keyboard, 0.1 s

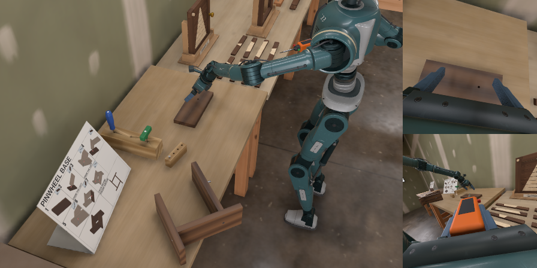R 516 1264 1890, -92 1 -39, -39 0 92, 42. L -70 1341 1625, -54 82 22, 37 0 93, 110. Base. Camera 2240, -1 71 71, 100 2 0

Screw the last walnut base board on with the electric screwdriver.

R> x10 B 1 -2 0.5
